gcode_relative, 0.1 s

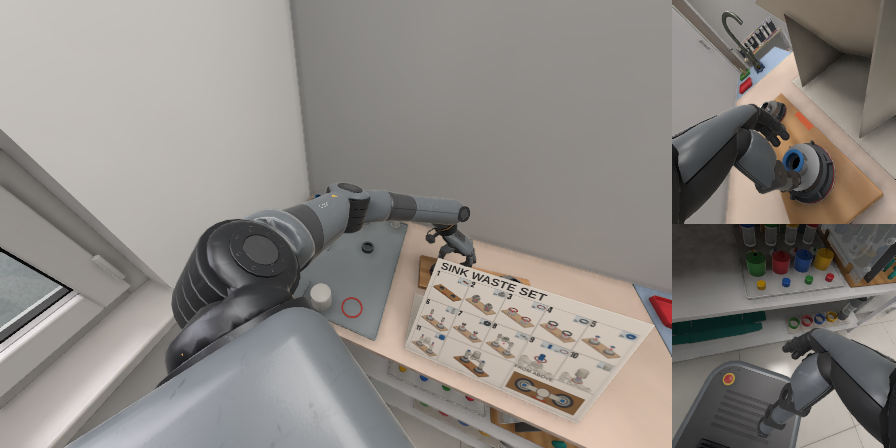R 191 -65 586, -37 37 -85, 90 -9 -43, 96, tips 17 -13 122, 29 106 123, 6 107 125, -18 107 121. L 683 188 922, 1 -4 -100, -49 87 -4, 50, tips 16 -14 124, 27 -80 125, 6 -80 125, -13 -40 67. Base. Head 54 46. Camera 98 65 1570, 41 56 -72, 81 -59 0

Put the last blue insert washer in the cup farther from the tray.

T2 G91 G1 X0.3 Y-2.5 Z0.9 A-0.1 B-0.2 C-0.5 S50.3
